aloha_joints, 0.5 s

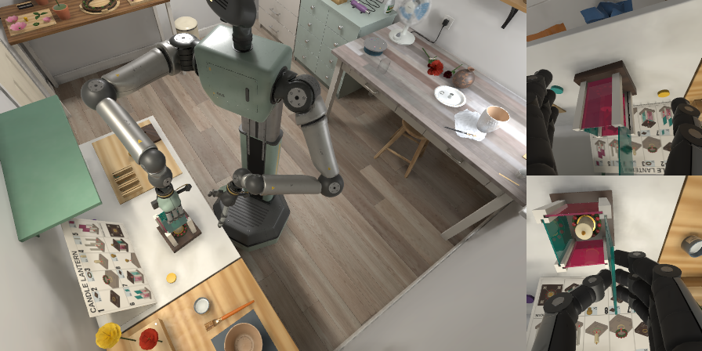R joints 95 20 -108 98 -69 -6 99, 544 -59 1067, 15 4 -99, 36 93 10, 0, tips 0 -10 144, 23 6 147, 0 5 147, -23 5 146. L joints 24 41 -57 124 -55 -53 -14, 403 47 969, 35 -37 -86, 76 65 4, 126, tips 0 76 145, 23 -74 147, 0 -74 147, -23 -74 147. Torso joints 922. Base. Camera 819 434 2105, -49 -21 -84, -44 90 3
[0.417, 0.713, -1.001, 2.162, -0.959, -0.918, -0.240, 1.00, 0.000, 0.076, 0.145, 0.023, -0.074, 0.147, 0.000, -0.074, 0.147, -0.023, -0.074, 0.147, 1.660, 0.354, -1.891, 1.708, -1.197, -0.102, 1.724, 0.00, 0.000, -0.010, 0.144, 0.023, 0.006, 0.147, 0.000, 0.005, 0.147, -0.023, 0.005, 0.146, 0.922, 0.000, 0.000, 0.000]

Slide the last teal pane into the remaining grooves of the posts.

[0.417, 0.713, -1.001, 2.161, -0.959, -0.917, -0.240, 1.00, 0.000, 0.076, 0.145, 0.023, -0.074, 0.147, 0.000, -0.074, 0.147, -0.023, -0.074, 0.147, 1.578, 0.336, -1.926, 1.650, -1.137, -0.163, 1.680, 0.00, 0.000, 0.005, 0.138, 0.023, -0.002, 0.143, 0.000, -0.005, 0.142, -0.023, -0.002, 0.143, 0.922, 0.000, 0.000, 0.000]
